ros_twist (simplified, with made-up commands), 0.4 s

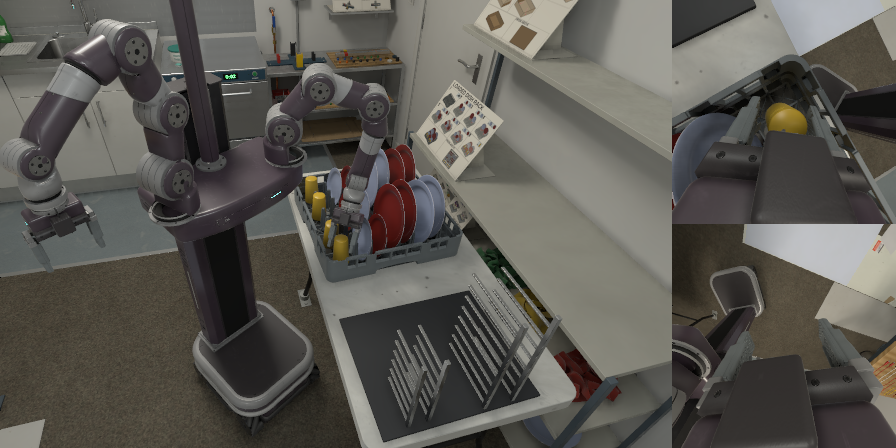R 126 -444 445, 0 -1 -100, 0 -100 1, 94. L 257 243 99, 21 -52 -83, -93 -37 0, 66. Base. Camera 955 -538 1083, -52 56 -65, 72 70 3

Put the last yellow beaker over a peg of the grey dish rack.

right_twist: {linear: {x: 0.000, y: 0.001, z: 0.000}, angular: {x: 0.00, y: 0.00, z: 0.00}}
right_gripper: {position: 0.094}
left_twist: {linear: {x: -0.024, y: 0.058, z: 0.126}, angular: {x: 0.00, y: 0.00, z: 0.00}}
left_gripper: {position: 0.066}
cmd_vel: {linear: {x: 0.000, y: 0.000}, angular: {z: 0.000}}
